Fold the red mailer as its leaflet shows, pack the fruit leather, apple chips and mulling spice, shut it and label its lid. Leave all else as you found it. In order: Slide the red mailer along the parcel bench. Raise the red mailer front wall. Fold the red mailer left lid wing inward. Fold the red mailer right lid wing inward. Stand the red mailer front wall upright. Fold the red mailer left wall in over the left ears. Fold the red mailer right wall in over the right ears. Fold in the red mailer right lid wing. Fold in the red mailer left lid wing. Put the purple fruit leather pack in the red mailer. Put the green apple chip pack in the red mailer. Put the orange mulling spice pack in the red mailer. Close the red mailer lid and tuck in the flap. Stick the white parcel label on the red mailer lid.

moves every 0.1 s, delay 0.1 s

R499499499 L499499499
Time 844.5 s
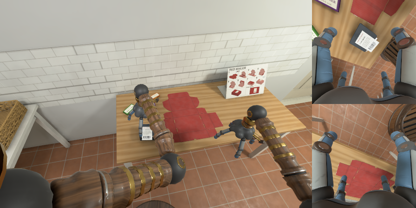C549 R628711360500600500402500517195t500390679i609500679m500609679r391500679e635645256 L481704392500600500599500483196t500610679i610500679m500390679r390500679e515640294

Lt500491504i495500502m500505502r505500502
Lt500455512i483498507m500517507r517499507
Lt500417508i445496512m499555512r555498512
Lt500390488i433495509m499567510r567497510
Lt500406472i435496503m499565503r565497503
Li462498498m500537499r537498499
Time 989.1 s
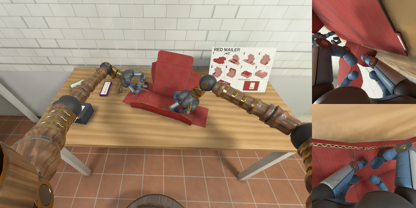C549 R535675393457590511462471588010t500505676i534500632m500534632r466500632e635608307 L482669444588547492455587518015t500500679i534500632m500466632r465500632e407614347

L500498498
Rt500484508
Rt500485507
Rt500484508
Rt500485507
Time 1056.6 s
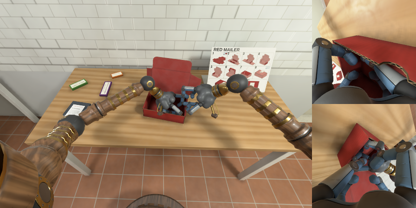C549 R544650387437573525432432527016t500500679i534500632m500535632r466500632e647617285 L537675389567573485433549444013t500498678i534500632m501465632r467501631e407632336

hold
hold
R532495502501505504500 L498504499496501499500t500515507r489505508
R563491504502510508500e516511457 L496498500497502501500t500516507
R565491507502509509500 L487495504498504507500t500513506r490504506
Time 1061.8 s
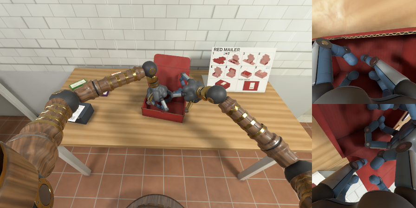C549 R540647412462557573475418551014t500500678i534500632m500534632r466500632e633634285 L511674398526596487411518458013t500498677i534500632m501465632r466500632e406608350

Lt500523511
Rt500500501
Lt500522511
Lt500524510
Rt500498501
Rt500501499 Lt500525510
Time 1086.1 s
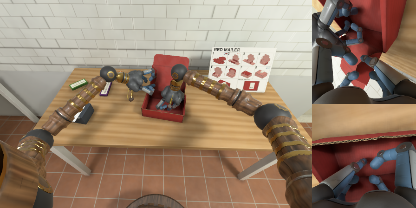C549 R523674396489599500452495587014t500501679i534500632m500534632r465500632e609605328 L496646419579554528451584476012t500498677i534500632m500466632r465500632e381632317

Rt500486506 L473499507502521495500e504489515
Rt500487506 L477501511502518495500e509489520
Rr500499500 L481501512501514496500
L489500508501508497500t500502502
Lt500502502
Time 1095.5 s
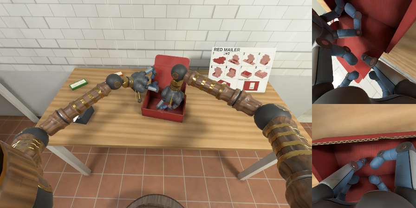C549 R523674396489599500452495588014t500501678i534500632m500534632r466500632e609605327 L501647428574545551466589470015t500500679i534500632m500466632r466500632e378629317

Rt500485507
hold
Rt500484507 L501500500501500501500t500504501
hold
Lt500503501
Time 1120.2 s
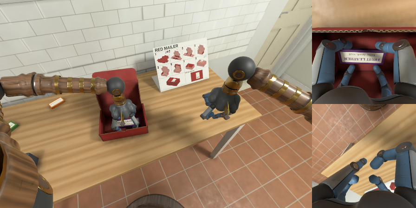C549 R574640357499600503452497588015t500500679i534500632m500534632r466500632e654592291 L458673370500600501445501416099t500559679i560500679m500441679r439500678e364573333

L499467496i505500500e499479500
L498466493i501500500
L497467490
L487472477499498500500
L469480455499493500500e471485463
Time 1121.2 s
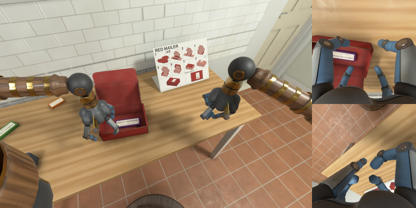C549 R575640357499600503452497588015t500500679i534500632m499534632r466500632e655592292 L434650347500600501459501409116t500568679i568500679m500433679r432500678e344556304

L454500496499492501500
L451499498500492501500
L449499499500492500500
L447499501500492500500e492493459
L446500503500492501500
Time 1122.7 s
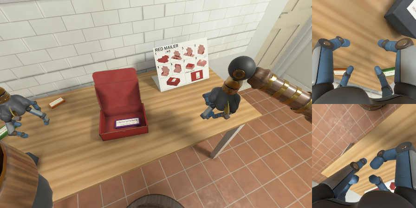C549 R575640357499600503452497588015t500500679i534500632m500534632r466500632e655592292 L339651354501600500508500400116t500568679i568500679m500433679r432500678e333553253

L432500507501489502500e500505511
L432501507500489502500e500509516
L433503507500489501500e500513521
L436513506500489501500e501517526
L441520505500490502500e501521531
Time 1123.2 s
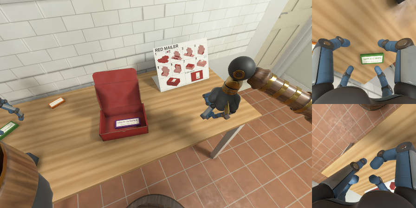C549 R575640357500600503452497588015t500500679i534500632m500534632r466500632e655592292 L301653358502600500529500404116t500568679i568500679m500433679r432500678e332558259

L463513504
L489504501501498502500
hold
L502497499500500502500
hold
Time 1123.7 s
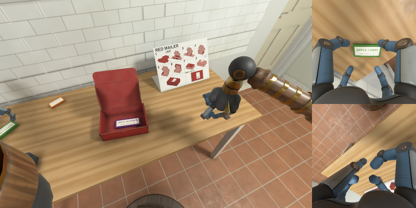C549 R575640357499600503452497588015t500500679i534500632m499534632r466500632e655592292 L288658359501600501536500407116t500568679i568500679m500433679r432500678e333564267

L500501500
L498507502
L497513505500501501500
L497517505
L499520503500501500500
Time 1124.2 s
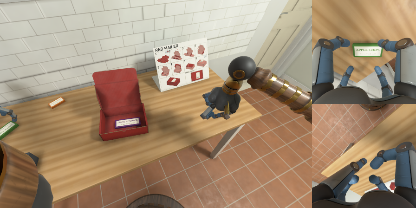C549 R575640357500600503452497588015t500500679i534500632m500534632r466500632e655592292 L287662361500600500535500406116t500568679i568500679m500433679r432500678e333566269

L499524501e503513510
L500527500
L501519499500500501500
L501510499
hold
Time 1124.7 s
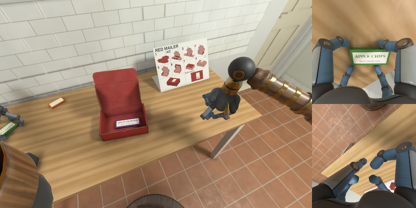C549 R575641357500600503452497588015t500500679i534500632m500534632r466500632e655593291 L287675362500600500534500406115t500568679i568500678m500433678r432500678e335574273

L501501498
Lm499499501
Lr500501501
Lt500498500i498500501m500502501r502501501
Lt500495500i495500500m500505500r505500500
hold
Lt500495500i495500500m500505500r505500500
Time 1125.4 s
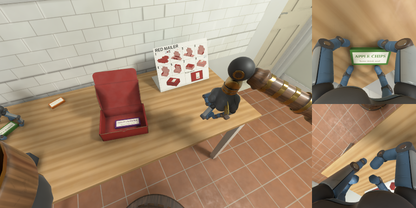C549 R575641357499600503452497588015t500500679i534500632m500534632r466500632e655593292 L286675362499600500534501406113t500566679i568500679m500434679r432500679e334575273

Lt500495500i495500500m500505500r505500500
Lt500495500r505500500
Lt500495500i495500500m500505500r505500500
Lt500495500m500505500r505500500
Lt500495500i495500500r505500500
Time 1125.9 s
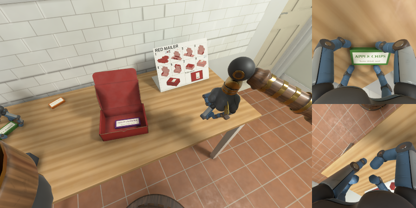C549 R575641357499600503452497588015t500500679i534500632m500534632r466500632e655593292 L286675362499600500534501406101t500559679i564500678m500438679r439500679e334575273

Lt500495500i496500500m500505500r505500500
Lt500495500i495500500m500505500r505500500
Lt500495500m500505500r505500500
Lt500495500i496500500m500505500r505500500
Lt500499500i496500500m500505500r500501500
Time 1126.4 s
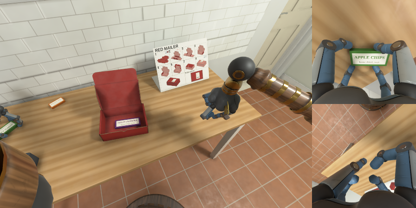C549 R575641357499600503452497588015t500500679i534500632m500534632r466500632e655593292 L286675362499600500534501406092t500553679i560500678m500441679r444500679e334575273

Li496500500m500505500r499501500
Li496500501m500505500
Li496500500m500505500
Li495500500m500505500
Lm500505500
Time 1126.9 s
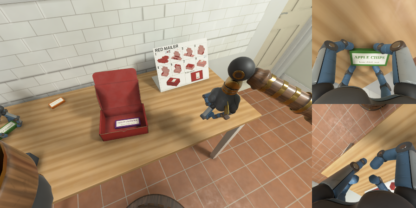C549 R575641357499600503452497588015t500500679i534500632m500534632r466500632e655593292 L286675362500600500534500406086t500552679i555500679m500446679r444500679e334575273

Li495500500m500501500
Lt500497499i498499499m500503499r504500499
Lt500494498i493499498m500508498r509500498
Lt500491497i489500497m500513496r513500497
Lt500491498i488500498m500513497
hold
Li490499498m503509498r510502498
Lr510503498
hold
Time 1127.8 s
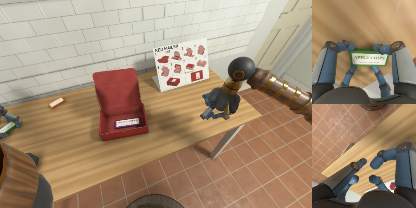C549 R575641357499600503452497588015t500500679i534500632m500534632r466500632e655593292 L286675362500600500534500406079t500549678i551501678m498451678r448498678e334575273

hold
L501488499
L502474498i491498498m504509498r509504498
L511455498e497473489
L523448497e496467486
L532461495500501500500i491496498m504509498r509505498e498473483
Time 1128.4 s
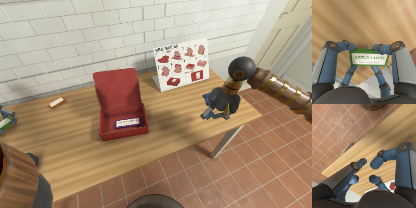C549 R575640357500600503452497588015t500500679i534500632m500534632r466500632e656592291 L290661361499600500534500406079t500549678i550502678m499451678r448498678e334568270

L538483494500502499500e499485484
L544495493499504499500
L549496493500505499500m505509498r509506498
L555495492500507499500e500490485
L559495490500508499500e500491489
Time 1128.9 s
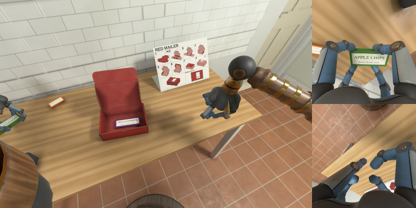C549 R575640357500600503452497588015t500500679i534500632m499534632r466500632e655592292 L313653358498600500528501404079t500549678i550502678m499451678r448499678e333558259

L564495490499509499500e500493492
L566497489499510499500e500494494
L569498489500511499500e501493500
L571498489500512499500i491495498m506508498r509507498e501495504
L573497490499512498500e500497509
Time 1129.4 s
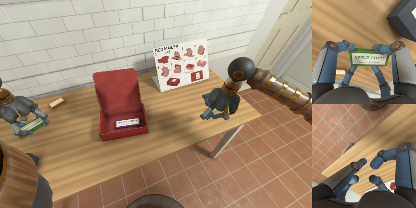C549 R575641357500600503452497588015t500500679i534500632m500534632r466500632e655592292 L348652353498600500509500400079t500549678i550502678m499451678r448499678e333553254

L573497490499513498500e500499516
L573499491500513499500e501500523
L572499491500513499500e502501529
L571499492499513499500e502503536
L569498493499512499500m507508498e504505542
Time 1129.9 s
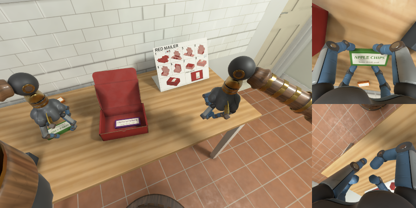C549 R575640357500600503452497588015t500500679i534500632m499534632r466500632e655592292 L387651348498600500485500401079t500549678i550501678m499451678r448499678e333551263

L567499494500511499500e506506545
L563499495500511499500e509507548
L559499497499510499500i490494498e513509553
L555499499499509499500e515509552
L549500502500508499500e519509550
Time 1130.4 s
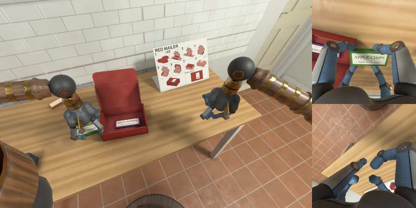C549 R575641357500600503452497588015t500500679i534500632m500534632r466500632e655592292 L419652346498600500467499406079t500549678i550501678m499451678r448499678e338554288

L544500506500507499500e519508546
L542499511500507499500e525508548
L543499519500507499500e529509550
L546502539500510500500e538509558
L545503553500511500500e542507557
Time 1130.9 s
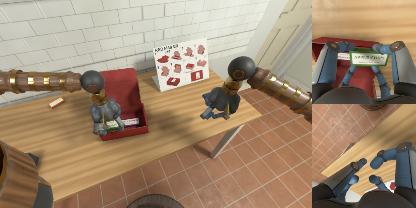C549 R575640357500600503452497588015t500500679i534500632m500534632r466500632e655592292 L447652354499600499452499412079t500549678i550501679m499451678r448499678e350558315

L529502536500507499500
L510500511
L499498499
Li490493497
L499499499501500500500
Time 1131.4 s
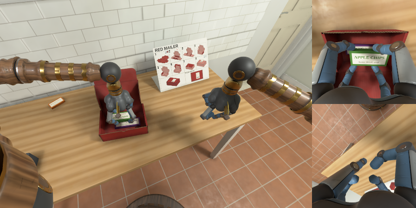C549 R574640356499600503452497588015t500500679i534500632m500534632r466500632e655592291 L457653366499600499445499417079t500549678i550501679m499451678r448499678e362560331

hold
L500505502
L501513505
L502519506
L502523505
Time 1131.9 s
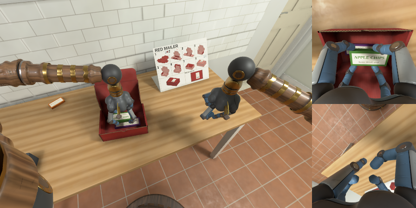C549 R574641357499600503452497588015t500500679i534500632m499534632r466500632e654592291 L457657368499600500445499417079t500549678i550501678m499451678r448499678e362562331

L501525503
L500527501e505516504
L500524499e505512504
L500515499
L500506499
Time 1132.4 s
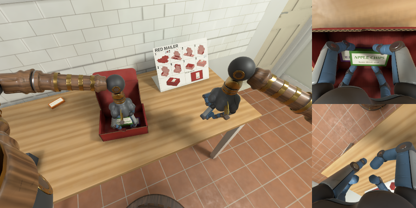C549 R574640357499600503452497588015t500500679i534500632m500534632r466500632e654592291 L457671370499600500445499417079t500549678i550501678m499451678r448499678e365570333

hold
L500504499
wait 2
Lt500497499i495497499m504504499r505504499
Lt500499500i499500500m500501500r501500500
Lt500501500i501500500m500499500r499500500
Lt500502500i502499500m500498500r498500500
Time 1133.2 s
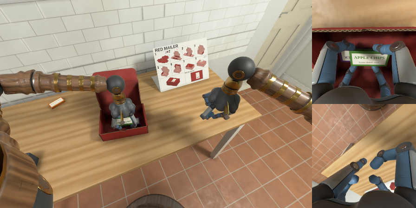C549 R574641357499600503452497588015t500500679i534500632m500534632r466500632e654592292 L457671370499600500445500417080t500549678i550502678m499450678r448499678e365571334

Lt500502500i503499500m501498500r498501500
Lt500503500i503499500m501497500r497501500
Lt500509500i508498500m502491500r492502500
Lt500509500i508498500r491502500
Lt500506500i505499500m501494500r495501500
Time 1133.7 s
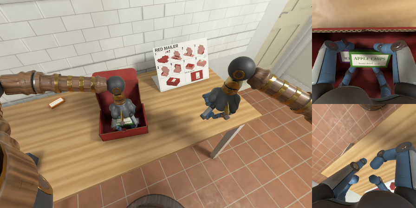C549 R574640357499600503452497588015t500500679i534500632m500534632r466500632e654592291 L457672370499600500445499417089t500554679i555501678m499446678r444499678e365571333

Lt500501500r500500501
hold
Lr502500500
Li500500501r501500500
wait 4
L499500499
hold
hold
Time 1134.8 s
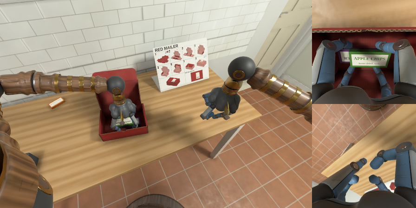C549 R574640357499600503452497588015t500500679i534500632m500534632r466500632e654592291 L457672370499600500445499417100t500560679i560500679m500440678r440500679e365571333

hold
L500488500t500504500i504500500m500496501r496500500
L500476499
L500472497i503500500
L499473495m500499500
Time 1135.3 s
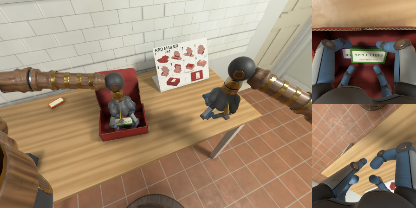C549 R574640357499600503452497588015t500500679i534500632m500534632r466500632e654592291 L457666369499600500445500417106t500563679i563500679m500437679r437500679e364569332

L498475491e496484497
L494477484e493484492
L477480465500496500500e476484472
L460485448500492500500e462486451
L455491454500492500500
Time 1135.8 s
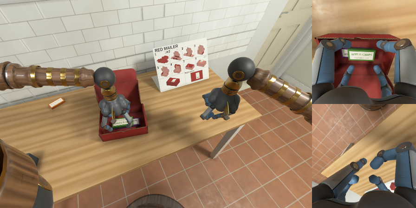C549 R574641356499600503452497588015t500500679i534500632m499534632r466500632e654593291 L449654358499600500448500414107t500563679i563500679m500437679r437500679e357560325

L458498471499493500500
L459500485499494500500
L454500493499494500500e479491453
L437499505499492501500
L423499516499490501500
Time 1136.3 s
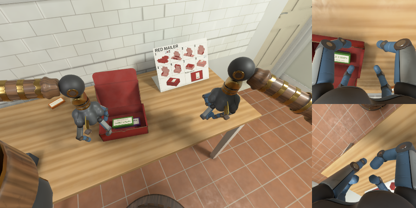C549 R574641357499600503452497588015t500500679i534500632m500534632r466500632e654593291 L424652347500600500460500408107t500564679i563500679m500437679r437500679e340555296

L427499523500490500500e490495461
L439500527501491500500e496497480
L450499531500492501500e499499496
L456499533500492501500
L461499536501493502500
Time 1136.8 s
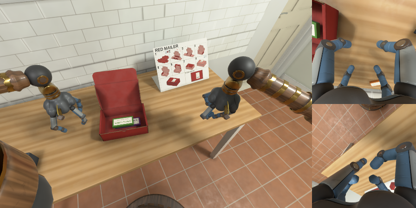C549 R575640357499600503452497588015t500500679i534500632m500534632r466500632e655592292 L389652362501600499476499403107t500564679i563500679m500437679r437500679e335552277

L463499537501494502500
L464499539501494501500e505504522
L465500541501493501500e507504527
L465500542501493501500e508508529
L464500543501493501500e510509532
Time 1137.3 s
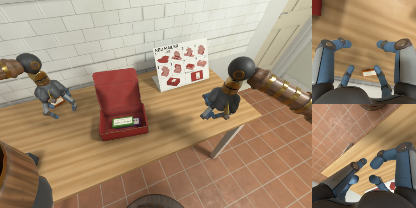C549 R575640357500600503452497588015t500500679i534500632m500534632r466500632e655592292 L368652383500600499489499401107t500564679i563500679m500437679r437500679e337555286

L460500545501493501500e512508534
L458501545501492501500
L459508542501492502500
L461516538501493502500
L465517532501494502500e520517537
